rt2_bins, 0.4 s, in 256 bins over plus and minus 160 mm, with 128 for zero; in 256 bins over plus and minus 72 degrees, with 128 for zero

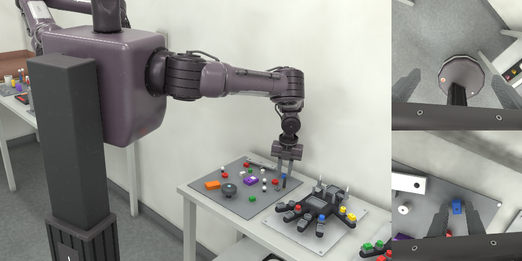R 559 -365 22, 0 0 -100, 19 -98 0, 25. L 424 287 315, 0 0 -100, 39 -92 0, 110. Base. Camera -679 -684 747, 79 45 -41, 50 -87 1

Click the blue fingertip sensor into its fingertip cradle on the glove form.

0 128 128 128 128 128 128 255 128 128 128 128 128 128 0 128 128 128
